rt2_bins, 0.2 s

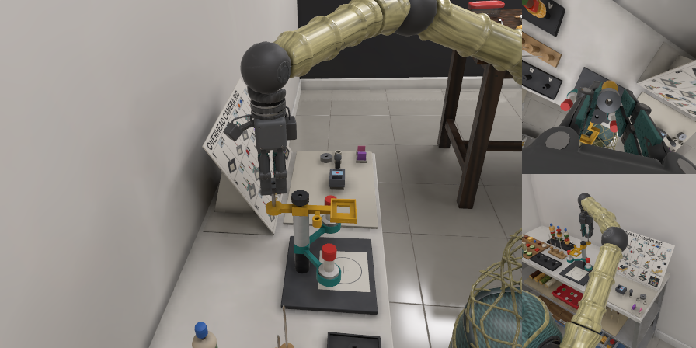R 824 264 1042, 1 0 -100, 20 -98 0, 36. Camera 706 971 1529, 16 -82 -55, -99 -14 -8

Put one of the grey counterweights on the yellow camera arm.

0 128 127 119 128 128 128 191
